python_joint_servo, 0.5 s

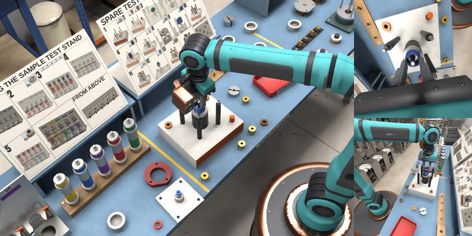R joints -8 -10 106 0 84 -63, 552 66 194, 0 0 -100, -95 33 0, 28. Camera 134 782 1216, 35 -49 -80, -86 -50 -7
arm.servo_j([-0.134, -0.170, 1.848, 0.001, 1.462, -1.106])
arm.gripper.move(0.028)

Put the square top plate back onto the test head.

arm.servo_j([-0.277, -0.173, 1.798, 0.001, 1.516, -0.963])
arm.gripper.move(0.049)
